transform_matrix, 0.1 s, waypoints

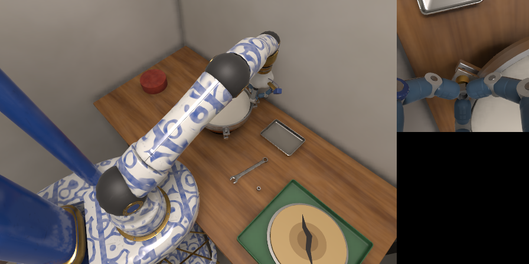R 573 303 893, -1 1 -100, -95 32 1, 10, tips 0 -12 132, 11 6 132, -11 6 132. Base. Camera 191 -252 1642, 13 54 -83, 94 -33 -7
matrix: -0.320 -0.947 -0.008 0.573 -0.947 0.320 0.006 0.303 -0.003 0.010 -1.000 0.893; gripper: 0.010; thumb: 0.000 -0.012 0.132; index: 0.011 0.006 0.132; middle: -0.011 0.006 0.132
base: 0.000 0.000 0.000

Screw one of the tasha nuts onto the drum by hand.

matrix: -0.872 -0.489 -0.011 0.573 -0.489 0.872 0.008 0.303 0.006 0.012 -1.000 0.893; gripper: 0.000; thumb: 0.000 -0.008 0.130; index: 0.005 0.003 0.128; middle: -0.006 0.004 0.129
